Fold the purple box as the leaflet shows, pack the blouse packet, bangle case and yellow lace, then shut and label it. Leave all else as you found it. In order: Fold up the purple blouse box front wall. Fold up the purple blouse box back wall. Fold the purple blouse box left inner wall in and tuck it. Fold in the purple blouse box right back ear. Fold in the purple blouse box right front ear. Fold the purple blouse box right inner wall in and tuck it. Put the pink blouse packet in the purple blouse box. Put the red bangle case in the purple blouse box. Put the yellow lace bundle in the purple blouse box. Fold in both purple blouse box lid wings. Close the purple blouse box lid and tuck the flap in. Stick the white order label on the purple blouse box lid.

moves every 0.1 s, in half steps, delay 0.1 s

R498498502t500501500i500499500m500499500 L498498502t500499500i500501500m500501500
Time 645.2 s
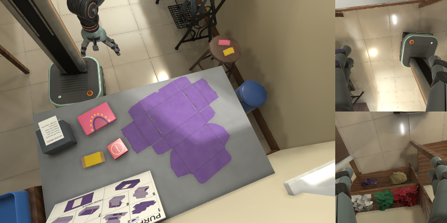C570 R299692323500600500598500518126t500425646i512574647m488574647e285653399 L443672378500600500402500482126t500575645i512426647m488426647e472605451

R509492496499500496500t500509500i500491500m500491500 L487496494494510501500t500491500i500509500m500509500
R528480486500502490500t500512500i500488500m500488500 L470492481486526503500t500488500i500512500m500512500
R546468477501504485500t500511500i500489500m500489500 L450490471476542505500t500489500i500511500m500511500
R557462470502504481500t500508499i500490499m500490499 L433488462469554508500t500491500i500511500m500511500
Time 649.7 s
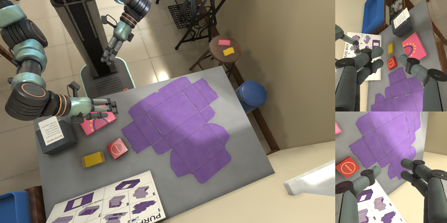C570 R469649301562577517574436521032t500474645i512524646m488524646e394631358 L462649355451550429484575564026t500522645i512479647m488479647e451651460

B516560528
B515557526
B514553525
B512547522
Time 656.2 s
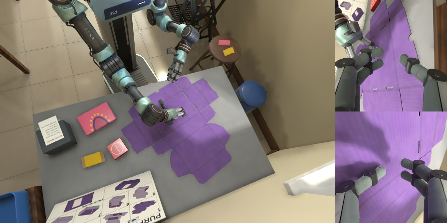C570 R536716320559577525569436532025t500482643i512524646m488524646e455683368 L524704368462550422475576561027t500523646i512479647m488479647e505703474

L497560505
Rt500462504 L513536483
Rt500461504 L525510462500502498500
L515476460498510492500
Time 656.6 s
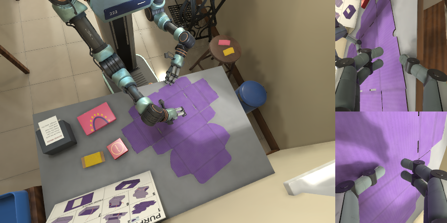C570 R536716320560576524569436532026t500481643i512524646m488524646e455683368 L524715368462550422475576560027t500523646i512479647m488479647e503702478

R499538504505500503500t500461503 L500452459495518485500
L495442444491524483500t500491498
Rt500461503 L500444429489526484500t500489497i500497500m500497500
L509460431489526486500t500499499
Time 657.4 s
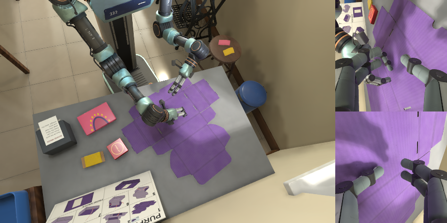C570 R537716319560577524570436532028t500479643i512524646m488524646e455683368 L527700346449552431510583555033t500526645i512475647m488475647e516701446

L517512462492520481500i500496500m500496500
Rt500461503 L513516473494520481500t500505500i500495500m500495500
L511514482494520481500t500503500
Rt500460503 L506508489497512486500
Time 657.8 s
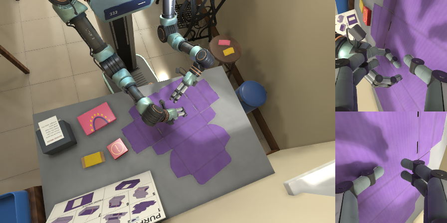C570 R537716319560577524570436532028t500479643i512524646m488524646e455683368 L530702338446556437531583547043t500531645i512471647m488471647e522698437

hold
L500502498500500500500
hold
hold
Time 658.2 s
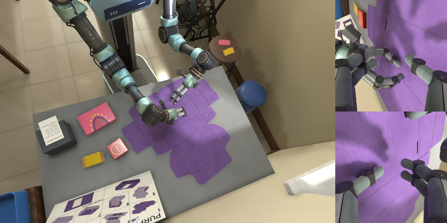C570 R537716319560577524570436532028t500479643i512524646m488524646e455683368 L531703337446558439538581544047t500533646i512468647m488468647e523697435

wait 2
L503502495
L505504495
Rt500460503
L501502496
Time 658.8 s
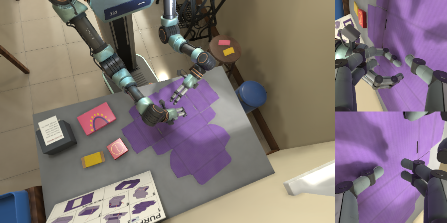C570 R537716319560577524569436532028t500479643i512524646m488524646e455683368 L531704337446558439538581544047t500533646i512468647m488468647e523697435

hold
hold
L504500499t500506500i500494500m500494500
L507500503t500512500i500488500m500488500
L509500502
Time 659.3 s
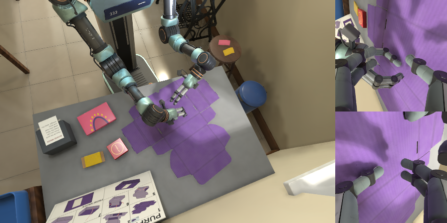C570 R537716319560577524569436532028t500479643i512524646m488524646e455683368 L531703337446558439538581544052t500535646i512466647m488466647e524697435

L507500503
L506500501
Rt500459503 L508500500
L508500500
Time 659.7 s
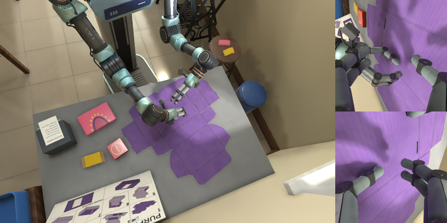C570 R537716319560577524569436532028t500479643i512524646m488524646e455683368 L533703338446558439538581544070t500544646i512457647m488457647e525697436

L509500502
L507500503
L507500503
L506498501
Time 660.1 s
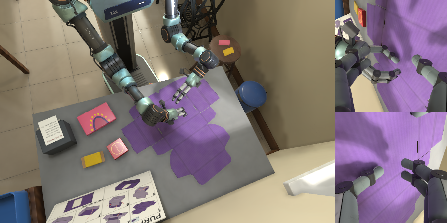C570 R537716319560577524569436532028t500479643i512524646m488524646e455683368 L534703339446558439538581544071t500544646i512457647m488457647e527697436

L508498500
L509500502
L509500502
L506500501
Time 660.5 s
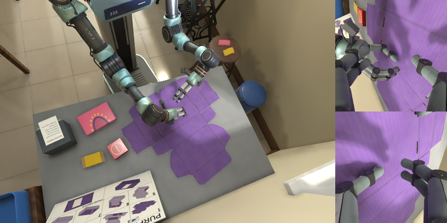C570 R537716319560577524569436532028t500479643i512524646m488524646e455683368 L536702340446558439538581544071t500544646i512457647m488457647e528698437

L506500501
L506500501
L509500502
L509500502
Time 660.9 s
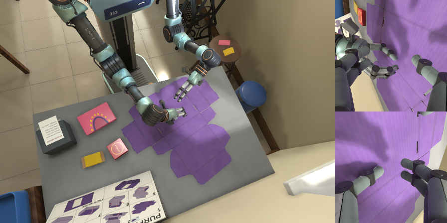C570 R537716319560577524569436532028t500479643i512524646m488524646e455683368 L537702340446558439538581544071t500544646i512457647m488457647e530698438

L508500500
L506500501
L506500501
L507500503
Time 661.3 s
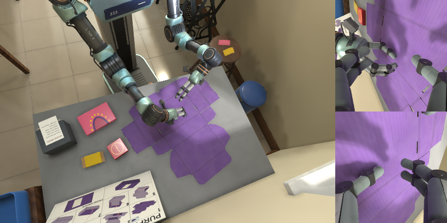C570 R537716319560577524569436532028t500479643i512524646m488524646e455683368 L538702341446558439538581544071t500544646i512457647m488457647e532698439

L509500502
L509500502
L505498503
L495486515
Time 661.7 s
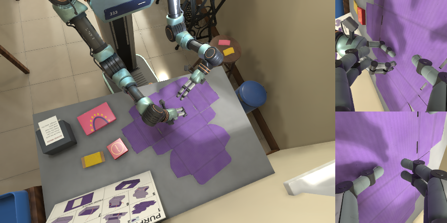C570 R537716319560577524570436532028t500479643i512524646m488524646e455683368 L540701342446558439538581544071t500544646i512457647m488457647e533698440

L486476531
L478478543
L475488550
L481508557502500500500
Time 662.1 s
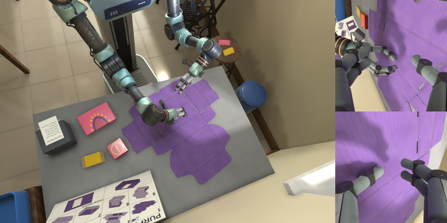C570 R537716319560577524569436532028t500479643i512524646m488524646e455683368 L536697350446558439538581544071t500544646i512457647m488457647e532699444

L493528560502500498500
L517538558502500498500
L540540549504500497500
L555540540504498497500
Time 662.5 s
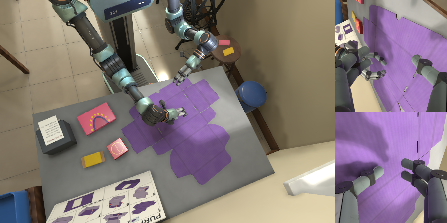C570 R537716319560576524569436532028t500479643i512524646m488524646e455683367 L537702364448560439539580545071t500544646i512457647m488457647e533702459

L557534532
L538520517
hold
R493540505
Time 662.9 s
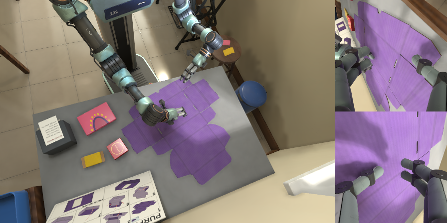C570 R537716319559577524570436532029t500478643i512524646m488524646e455683367 L546708370449561440540579546071t500544646i512457647m488457647e544699472

hold
hold
hold
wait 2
Rt500460503 L482502500504484509500t500492500i500508500m500508500
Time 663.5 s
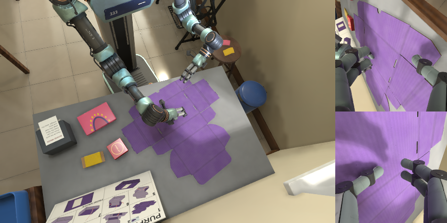C570 R537716319560577524569436532028t500478643i512524646m488524646e455683368 L546708370449561440540579547071t500544646i512457647m488457647e545699472

L458504502508468519500t500488500i500512500m500512500
L438506506511454526500t500488500i500512500m500512500
L428510506513446534500t500488500i500512500m500512500
L430516506513446534500t500488500i500512500m500512500
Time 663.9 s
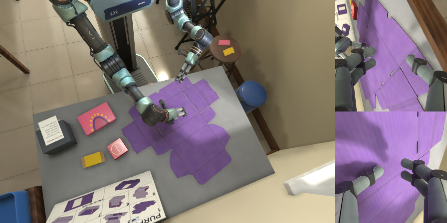C570 R537716319560577524569436532028t500479643i512524646m488524646e455683368 L536709371457558431513580559049t500533646i512467647m488467647e533702477

L434522507512446532500t500497499i500503499m500503499
L459528500508460521500t500490497i500508498m500508498
L490536490505482507500t500498500i500502500m500502500
L509532484502496500500t500490498i500508499m500508499
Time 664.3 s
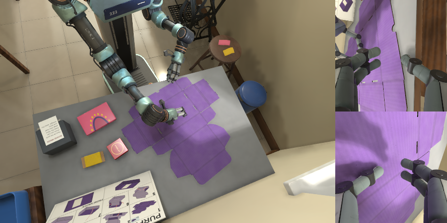C570 R537716319560576524569435532028t500479643i512524646m488524646e455683368 L525714371471556422476575562031t500524644i512476646m488476646e498701479

L515514481t500500502i500502501m500502501
L513506481502500500500t500497500i500504499m500504499
L511502482t500505502i500499501m500499501
L511498482t500505502
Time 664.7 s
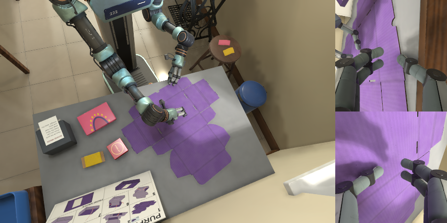C570 R537716319560576524569436532029t500478643i512524646m488524646e455683368 L527716369472556422476574563022t500519644i512480646m488480646e499701477

L511488484t500505502
L509482484
L509476484
L511468484t500495499
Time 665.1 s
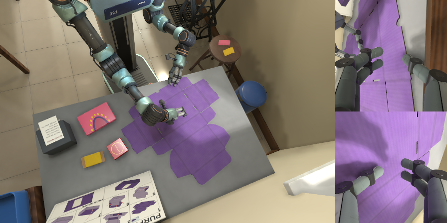C570 R537716319560576524569436532029t500478643i512524646m488524646e455683368 L528713367472557423476573563034t500530647i512479647m488479647e500702474

L514462479t500492498
L520456468497498496500t500488498
L528454456t500485497
L520470468t500494499
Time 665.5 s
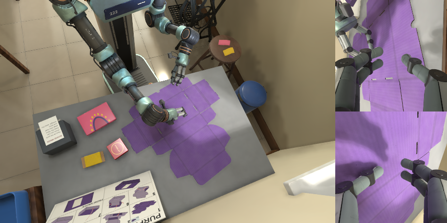C570 R537716319560576524569436532029t500478643i512524646m488524646e455683367 L531705363473557422476574563028t500524646i512479647m488479647e503703468

L509486486t500500499
Lt500502501
hold
hold
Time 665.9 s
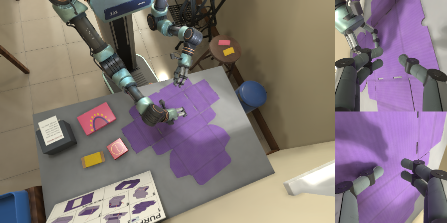C570 R537716319560576524569436532028t500478643i512524646m488524646e455683368 L533702360473557422476574562026t500522646i512479647m488479647e507703463

R493540503 Lt500501500
R490540500 B499502500
R485540495 B498505501
R480540492 B497508501
R477540488 B496510501
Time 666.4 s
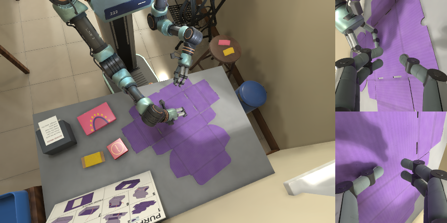C570 R537716319560576525569435532028t500479643i512524646m488524646e456683367 L533702361473557422476575562027t500523646i512479647m488479647e507703464

R475540485505502503500 B496512501
R472540483 B495513501
R472540481 B495513501
R472540481 B495513501
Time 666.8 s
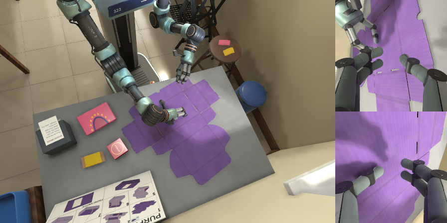C570 R537716319560576524569435532028t500479643i512524646m488524646e457683369 L537702365474557422476575562027t500523646i512479647m488479647e510703468

R470540481 B495514501
R472540481 L501502496 B495513501
R475540485 B496512502
R475540489 B496510502
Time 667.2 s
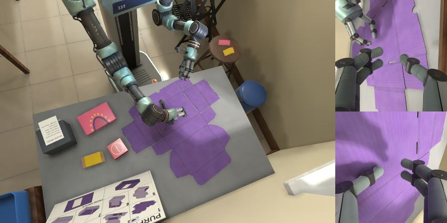C570 R537716319560576524569436532028t500478643i512524646m488524646e458681369 L541702371474557422476575562027t500523646i512479647m488479647e514703473

R480540492t500461503 B497508501
R485540497 B498506500
R488540500
hold
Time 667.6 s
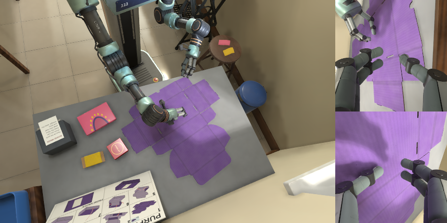C570 R537716319560577524569436533029t500478643i512524646m488524646e459680370 L544702374474557422475575562027t500523646i512479647m488479647e517703476

hold
R496512501500500500500 L485510515498514490500
R496520509 L470520536495528476500
R498528523 L458526555492542467500
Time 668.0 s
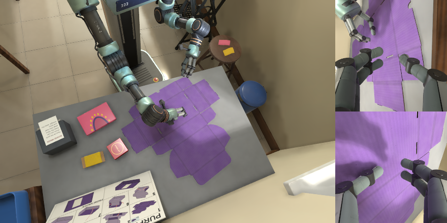C570 R537715319560576524569436533031t500476644i512524646m488524646e459681370 L543702376473557422480576562027t500523646i512479647m488479647e516703478

R503532538t500466502 L449528565491548463500
R510532551t500468502 L455528560492544467500
R515534554t500470502 L466522545493536475500
R516534552t500472502 L483512526497520484500
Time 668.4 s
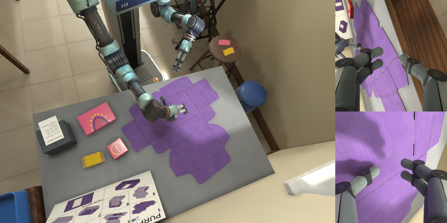C570 R538714324560577522569436534036t500471645i512524646m488524646e460683375 L533708388464560429520580557027t500523646i512479647m488479647e510702489

R515536548t500473502
R515536546t500475503
R514536542t500477503
R512534538t500478503
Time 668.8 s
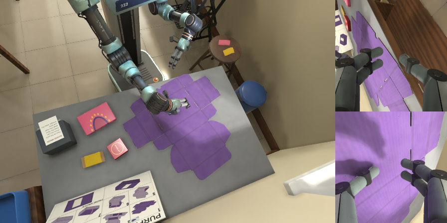C570 R541714331560577522569437534036t500471644i512524646m488524646e462686381 L530710392462562431531579554027t500523646i512479647m488479647e508701491

R511534537t500479504
Rt500479504
Rt500480504
hold
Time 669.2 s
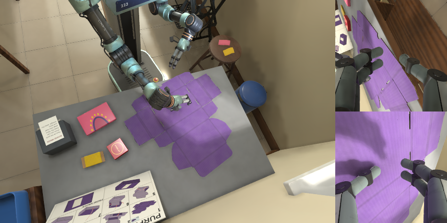C570 R543715336559577523569437534033t500474644i512524646m488524646e464687385 L530710392462562431530579554027t500523646i512479647m488479647e508701491

R502530512t500479504
Rt500479504
Rt500480504
L504500501
L505500503
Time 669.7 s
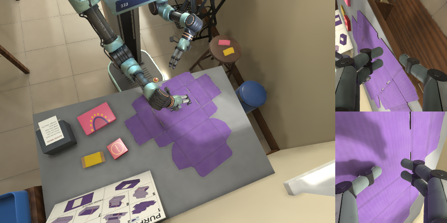C570 R543715335559577523569436534032t500475644i512524646m488524646e463687385 L530710392462562431530578554027t500523646i512479647m488479647e508701491

Rt500480504
Rt500481504
hold
hold
R494502491t500481505
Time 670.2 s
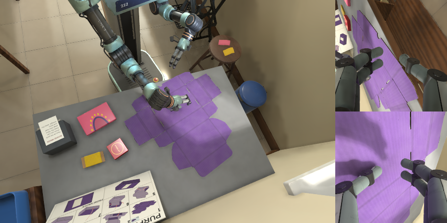C570 R543715335559577523569436534031t500476644i512524646m488524646e463687385 L530710392462562431530578554027t500523646i512479647m488479647e509701492

R483480467
R467486437t500483503
R462510430t500490501
R470530453t500494500
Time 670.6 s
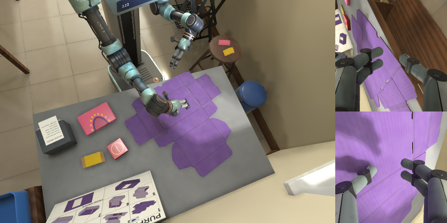C570 R539712327559577525569436533040t500467648i512524646m488524646e461685378 L531710392462562431530579554027t500523646i512479647m488479647e509701492

R487542486t500494500
R505536513t500490501 L500502500
R517528533
R524524548
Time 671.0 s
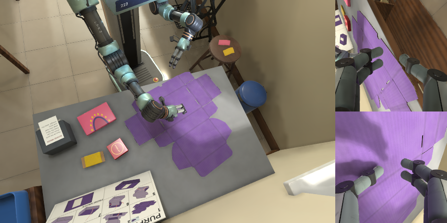C570 R537715324560577523569436533028t500479644i512524646m488524646e459683374 L530710392462562431530579554027t500523646i512479647m488479647e509701492

R523522553t500483504
R520522549t500482504
R517522544t500481504
R514522538t500480504
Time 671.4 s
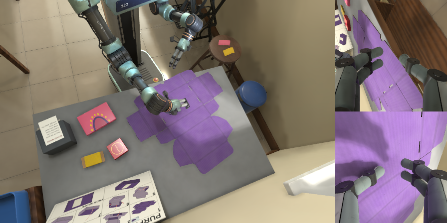C570 R541716332560577523569436534027t500480643i512524646m488524646e461686381 L531710392462562431530578554027t500523646i512479647m488479647e509701492

R510520533t500479505
R507520525t500478505
Rt500478505
R500522512t500478505
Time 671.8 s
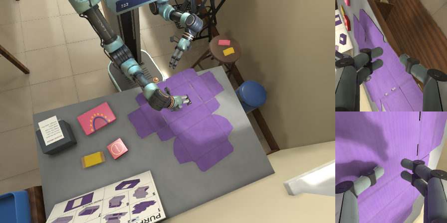C570 R543715336560577523569436534028t500479643i512524646m488524646e463688385 L531710392462562431530579554027t500523646i512479647m488479647e509701492

Rt500477504
L504502499500502500500
R500528510t500476504 L516516497
R500534510 L527532495500504500500
R500536510t500475505 L533540492500506500500
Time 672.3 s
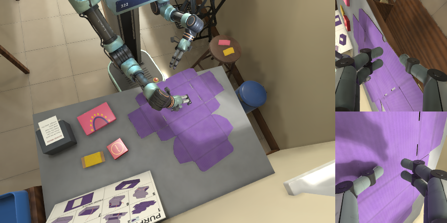C570 R543716336560577523569436534028t500479643i512524646m488524646e463687385 L532712392461562432531578554027t500523646i512479647m488479647e512702493

R500540510 L536540487
L535528473500502500500
Rt500472506 L531512459
Rt500471506 L516492466
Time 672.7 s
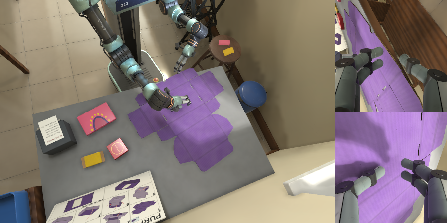C570 R543716336560577523569436534026t500481642i512524646m488524646e463688385 L539719389459562433533578553027t500523646i512479647m488479647e524703494

R502536512t500470506 L499474482t500499500
Rt500469506 L484466481500502500500
Rt500468506 L472464471498504502500t500497499
Rt500467506 L469462465497506505500t500496499
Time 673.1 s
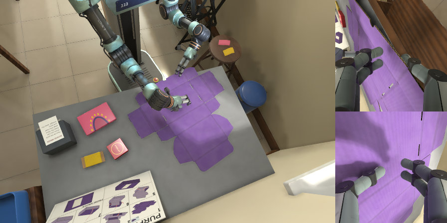C570 R543716336560577522569436534026t500481642i512524646m488524646e463688385 L539715384458562434533578553030t500525646i512479647m488479647e523704486

Rt500466506 L470460463495510507500t500495499
Rt500465505 L483456454496512509500t500494499
Rt500464505 L499452441494514509500t500496499i500497500m500497500
L511458431493514507500t500496498
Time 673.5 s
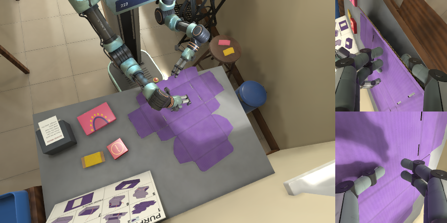C570 R543716336560577523569436534026t500481643i512524646m488524646e463688385 L533707376451558435532581548030t500526646i512479647m488479647e519703473

Rt500464505 L517470429495512505500t500498498i500496500m500496500
L521484431498508502500t500499498i500497500m500497500
Rt500464505 L524496436500506498500t500500499i500496500m500496500
L522508447499506496500t500502499i500496500m500496500
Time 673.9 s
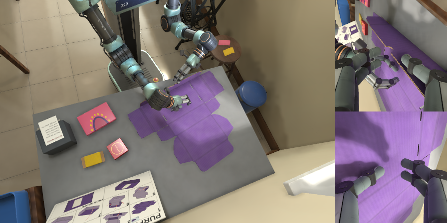C570 R543716336560577523569436534027t500480643i512524646m488524646e463688385 L535700362443554438533584543034t500526645i512475647m488475647e528701458

Rt500463504 L522514457501506496500t500503500i500496500m500496500
L520518468503506493500t500506500i500495500m500495500
L515516475501506494500t500506501
Rt500463504 L511512486501504496500t500507501
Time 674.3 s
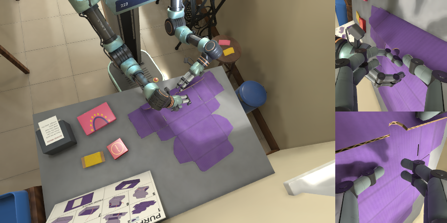C570 R543716336560577523569436534027t500480643i512524646m488524646e463688385 L539702353442557441538582542041t500528644i512471647m488471647e533698449

Rt500463504
Lt500509502
hold
Lt500514502i500497500m500497500
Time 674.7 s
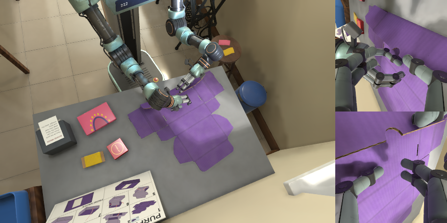C570 R543716336560576522569436534028t500479643i512524646m488524646e463687385 L539703353442558443540581542043t500528644i512468647m488468647e534697448

Rt500463504 L511508494t500524501i500489500m500489500
L513508495t500528501i500489500m500489500
L518510497t500530500
L520512500t500530499
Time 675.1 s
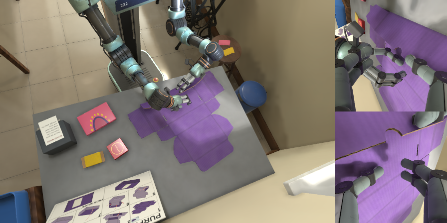C570 R543716336561576523568436534028t500479643i512524646m488524646e463687385 L539702352441557443539582542058t500534645i512459647m488459647e534697448

L521514502t500530498
L519516502t500530498
L518516500t500530498
Rt500462504 L520518500t500530498
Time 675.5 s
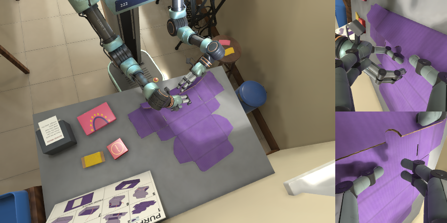C570 R543716336561576522568436534028t500479643i512524646m488524646e463687385 L541701353441557442539582541066t500540644i512457647m488457647e536697448

L521518502
L523518502t500529497
L523518502
L520518500t500528496
